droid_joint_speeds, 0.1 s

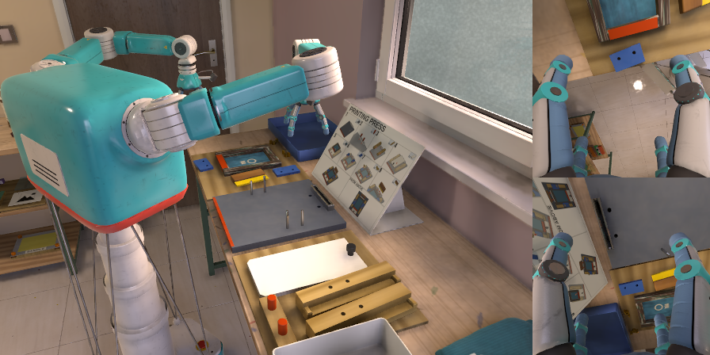R joints 93 58 -84 86 103 -86 -44, 519 -256 260, 0 0 -100, 0 100 0, 126, tips 0 -73 123, 72 0 123, 0 72 123, -72 0 123. L joints 88 57 -77 100 -82 86 -29, 468 211 238, 0 0 -100, 0 -100 0, 126, tips 0 73 123, 73 0 123, 0 -73 123, -73 0 123. Torso joints 464. Base. Camera -402 -921 703, 65 59 -48, 66 -75 -3

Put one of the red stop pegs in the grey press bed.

[0.02, 0.02, 0.00, 0.05, 0.00, -0.01, 0.04, 0.00, 0.000, 0.000, 0.000, 0.000, 0.000, 0.000, 0.000, 0.000, 0.000, 0.000, 0.000, 0.000, -0.01, 0.03, 0.01, 0.05, 0.00, -0.01, 0.02, 0.00, 0.000, 0.000, 0.000, 0.000, 0.000, 0.000, 0.000, 0.000, 0.000, 0.000, 0.000, 0.000, 0.000, 0.000, 0.025, -0.48]
